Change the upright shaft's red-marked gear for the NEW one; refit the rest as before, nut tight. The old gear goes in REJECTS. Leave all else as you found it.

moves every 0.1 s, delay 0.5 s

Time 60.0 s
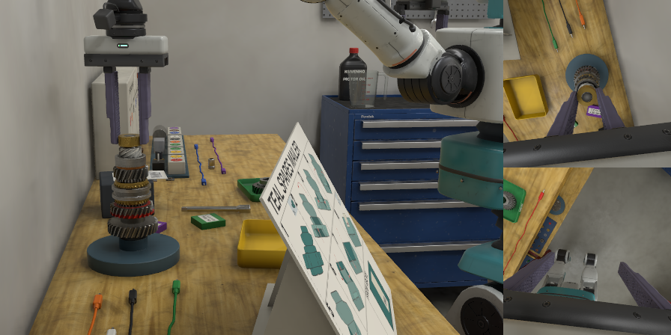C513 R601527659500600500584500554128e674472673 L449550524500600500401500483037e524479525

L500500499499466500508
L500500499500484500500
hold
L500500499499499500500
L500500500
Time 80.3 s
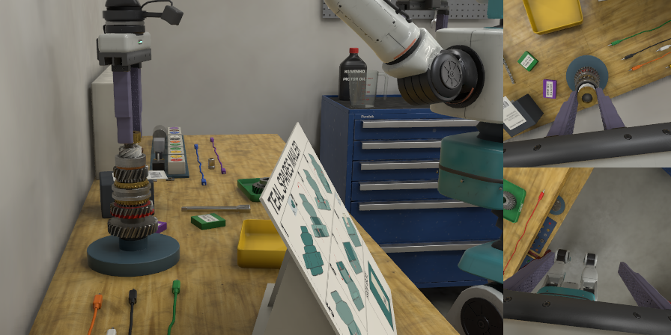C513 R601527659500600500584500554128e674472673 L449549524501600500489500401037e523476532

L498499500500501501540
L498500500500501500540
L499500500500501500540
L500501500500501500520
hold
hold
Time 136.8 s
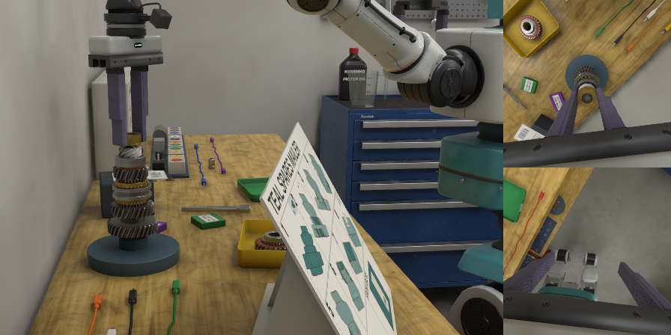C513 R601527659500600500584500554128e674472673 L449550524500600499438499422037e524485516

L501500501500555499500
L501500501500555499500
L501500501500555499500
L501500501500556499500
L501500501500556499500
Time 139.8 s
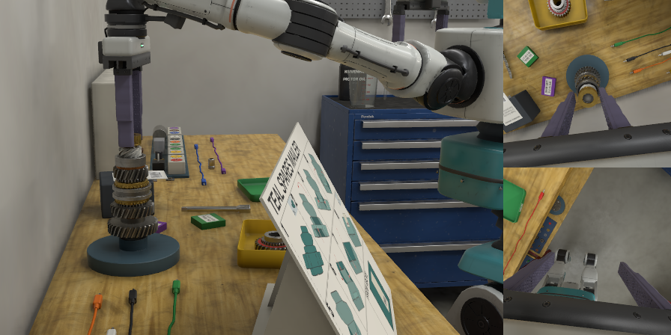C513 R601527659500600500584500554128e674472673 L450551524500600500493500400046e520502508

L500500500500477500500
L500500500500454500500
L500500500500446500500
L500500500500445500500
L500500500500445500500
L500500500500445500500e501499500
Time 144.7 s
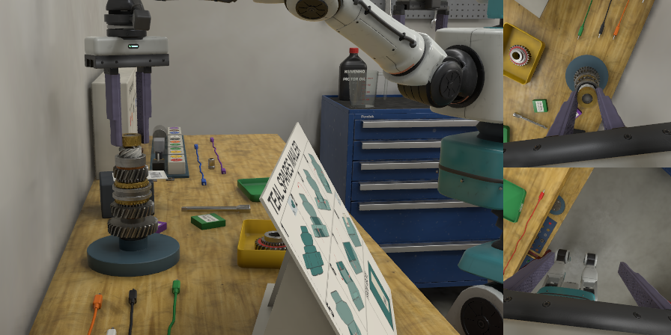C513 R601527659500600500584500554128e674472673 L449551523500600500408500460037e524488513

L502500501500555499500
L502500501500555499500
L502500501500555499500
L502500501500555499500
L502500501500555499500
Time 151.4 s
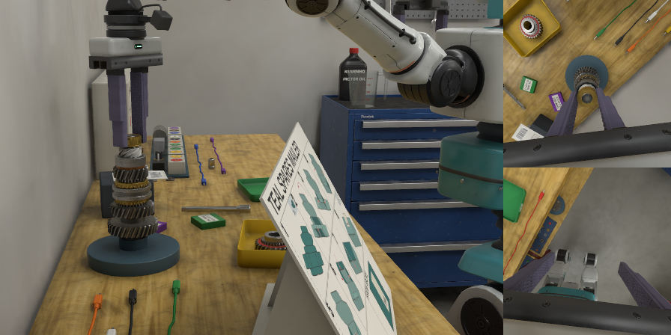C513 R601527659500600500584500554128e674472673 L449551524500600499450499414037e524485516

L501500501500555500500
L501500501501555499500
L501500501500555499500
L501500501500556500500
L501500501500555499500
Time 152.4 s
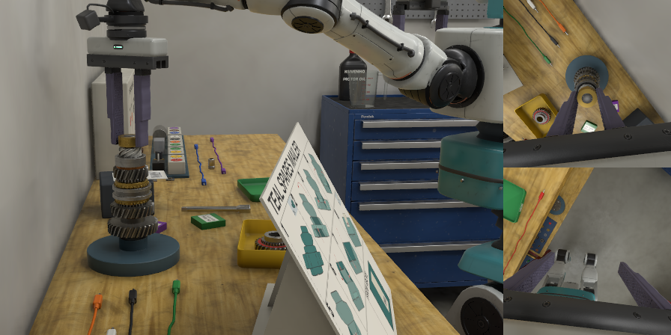C513 R601527659500600500584500554128e674472673 L449551524499600499419500559037e523493510

L502500501499555499500
L502500500499555499500
L501500500499555500500
L501500500499555500500
L501500500499555500500
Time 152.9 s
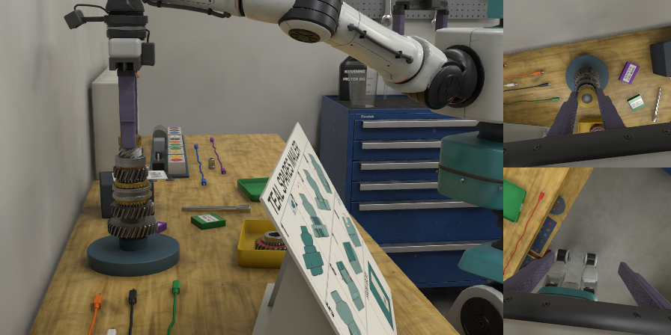C513 R601527659500600500584500554128e674472673 L449551524499600500509500600037e522496509

L501500500500555500500
L501500500499555500500
L501500500499555500500
L501500500500555500500
L501500500500555500500
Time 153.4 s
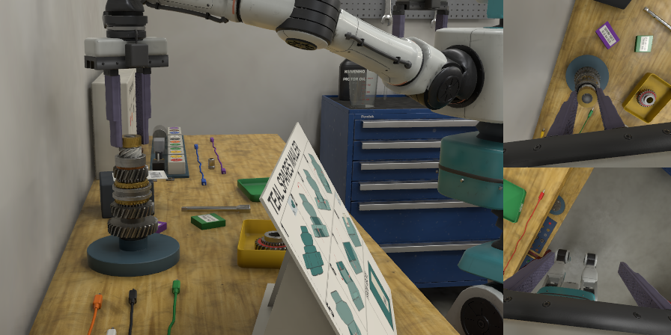C513 R601527659500600500584500554128e674472673 L449551524500600500590500544037e521499508

L501500500500555500500e498506499
L501500500500555499500
L501500500500555500500
L501500500500551500510
L500500500499534500508
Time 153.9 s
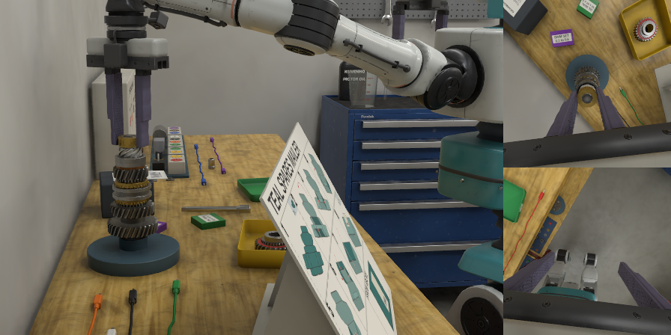C513 R601527659500600500584500554128e674472673 L449551524500600500584500445037e521501507

L500500501500516500500
L500500501500506500500
hold
L500500499
hold
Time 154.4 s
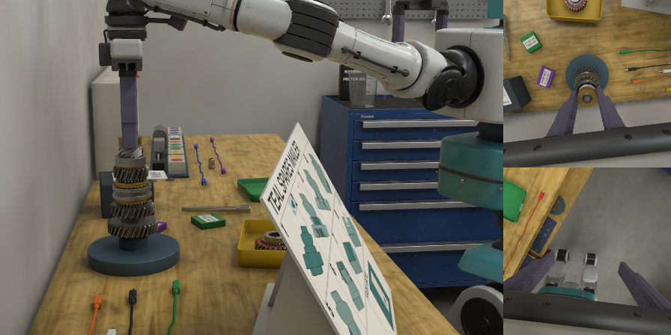C513 R601527659500600500584500554128e674472673 L449551524500600500501500400037e521503507

hold
hold
L500500500500478500500
L500500500500456500500
L500500500500448500500
L500500500500448500500e500501500
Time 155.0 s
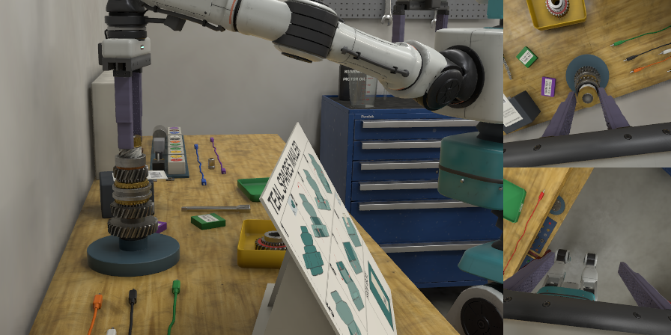C513 R601527659500600500584500554128e674472673 L449551524500600500492500400045e520503507

L500500500500448500500
L500500500501448500500
L500500500500448500500
L500500500500448500500
L500500500500448500500
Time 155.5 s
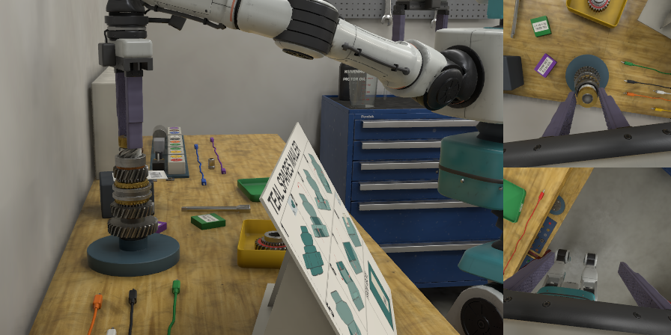C513 R601527659500600500584500554128e674472673 L449551524500600499560500420045e521502507

L500500500500448500500
L500500500500448501500
L500500500500448501500
L500499500501448500500
L500500500500448500500
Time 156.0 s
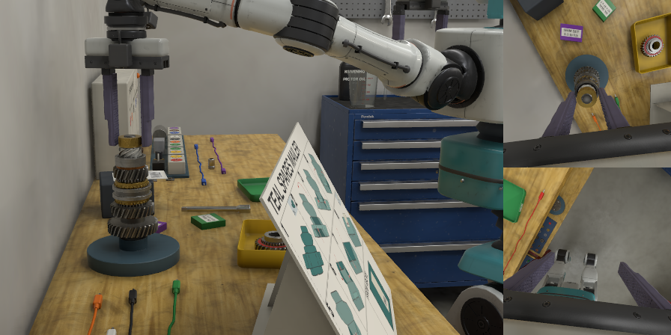C513 R601527659500600500584500554128e674472673 L449551524500600499600500506045e521500508

L500501501500448500500
L500500500500449500500
L500499499500448500500
L500500500500448501500
L500500500500448501500e502497499
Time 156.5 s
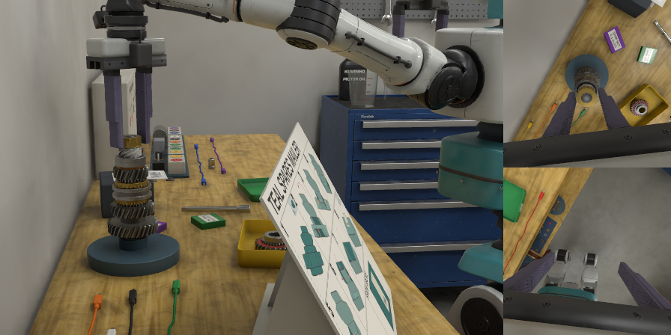C513 R601527659500600500584500554128e674472673 L449551524500600500550500587045e522497509

L500500500500452500500
L500500500500470500500
L500500500
hold
L500500500500500500460
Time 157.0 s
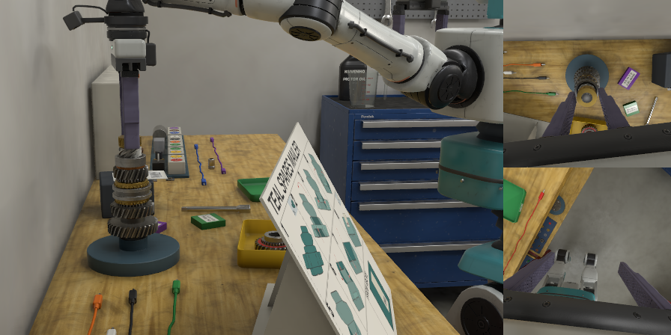C513 R601527659500600500584500554128e674472673 L450551524500600500455500589045e523494509

L500500500500500500460
L500500500500500500460
hold
L500500500500500500490
L500500500500500500490
L500500500500504500490
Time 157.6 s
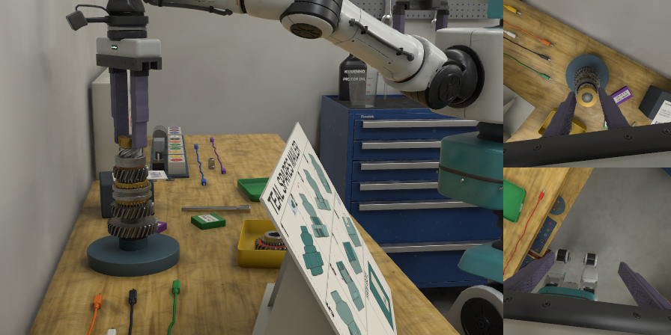C513 R601527659500600500584500554128e674472673 L450551524500600500433500574045e523494510

L500500500500522500500
L500500500500541500500
L500500500500550499500
L500500500500552499500
L500500500500552500500
L500500501500552500500
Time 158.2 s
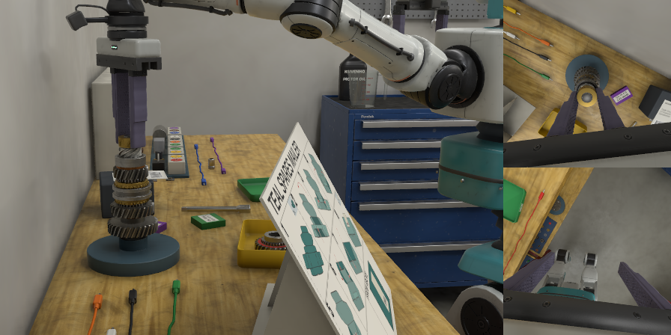C513 R601527659500600500584500554128e674472673 L449551524500600500438500579036e523494509

L500500501500552500500
L500500501500552500500
L500500501500552500500
L500500501500552500500
L500500501500552500500
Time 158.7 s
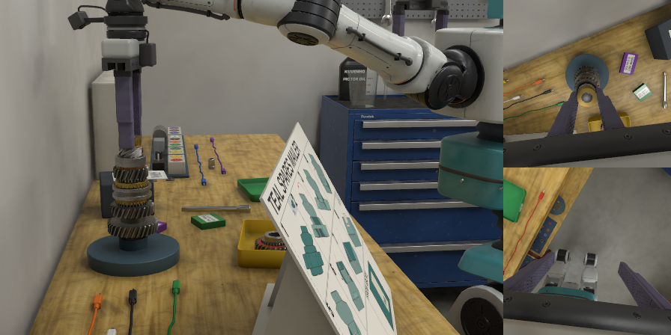C513 R601527659500600500584500554128e674472673 L450551524500600500527500596036e522497509

L501500502500552500500
L501500502500553500500
L501500502500553499500
L501500502500553499500
L501500502500553499500
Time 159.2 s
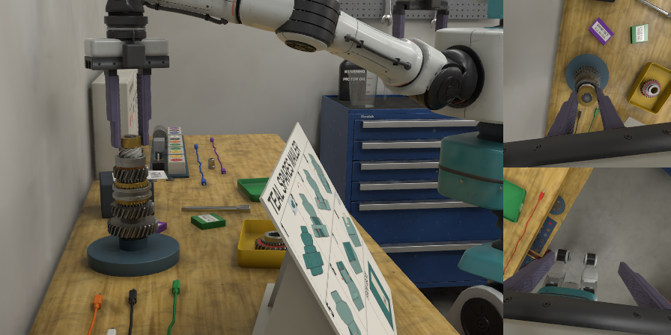C513 R601527659500600500584500554128e674472673 L449551523500600499595500531036e521499508

L501500501500554500490
L501500500500554500490
L500500500500553500490
L500500500500550500490e498507499
L500500501500532500490
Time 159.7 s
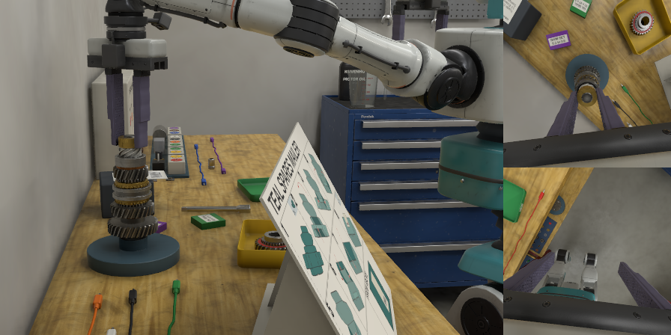C513 R601527659500600500584500554128e674472673 L449552524500600500579500438038e521501508

L500501501500513500500
hold
hold
hold
hold
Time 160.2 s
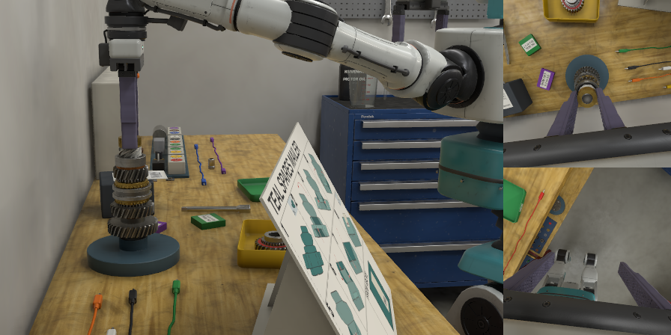C513 R601527659500600500584500554128e674472673 L450551524500600500499500400037e520504507

hold
L500501501500501500523
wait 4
L500499499
L500493499500500500540
L500482499500500500540
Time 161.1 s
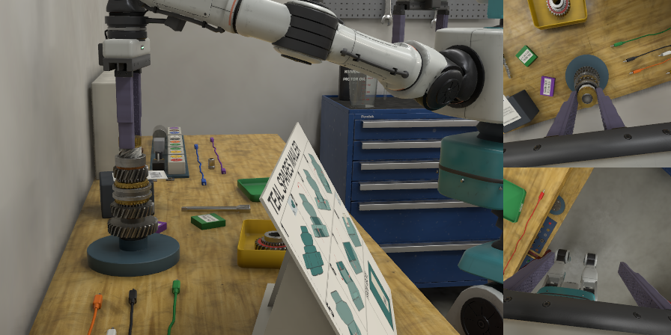C513 R601527659500600500584500554128e674472673 L450552524500600500494500400053e520504507

L502474500500500500540
L505470502500500500528
L513471503
L523477505e516483489
L531483506e526479482
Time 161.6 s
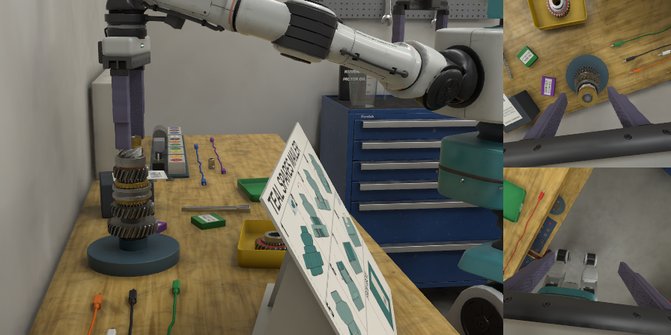C513 R601527659500600500584500554128e674472673 L450548524500600500493500400100e520502508

L538485507e532476481
L536488507e528483483
L528492505e519492487
L517496503
L507498501
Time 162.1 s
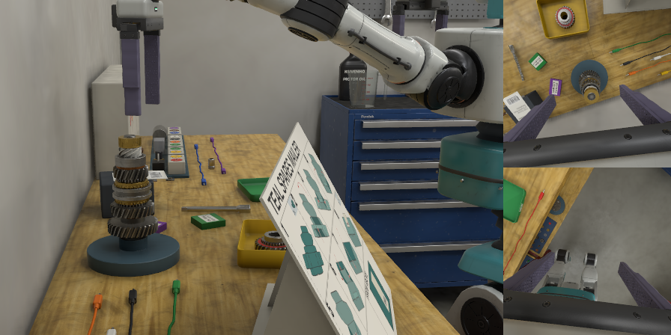C513 R601527659500600500584500554128e674472673 L459535526499600499493499400128e527492505

hold
hold
hold
hold
hold
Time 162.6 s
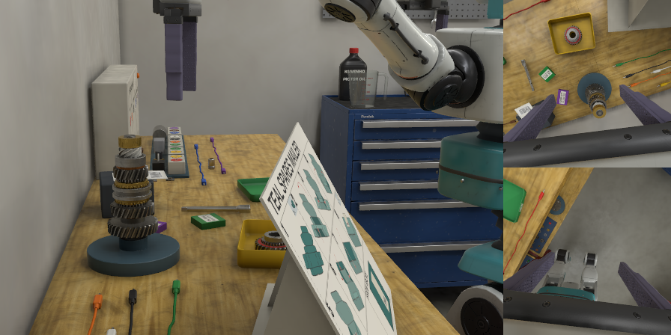C513 R601527659500600500584500554128e674472673 L472530528499600500493500400128e537487499

hold
hold
hold
hold
hold
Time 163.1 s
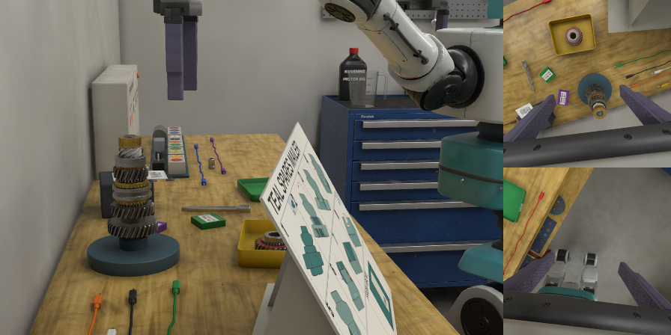C513 R601527659500600500584500554128e674472673 L472530528500600500493500400128e537487499

hold
hold
hold
hold
hold
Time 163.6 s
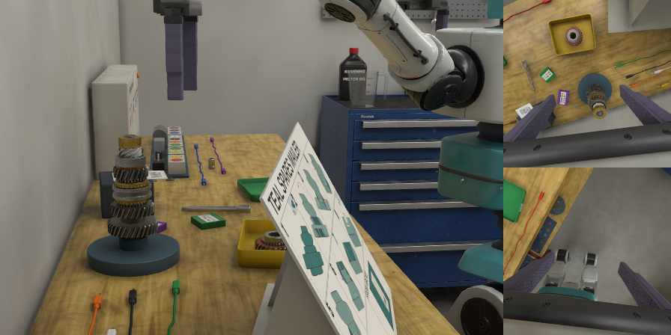C513 R601527659500600500584500554128e674472673 L472530528500600500493500400128e537487499

done
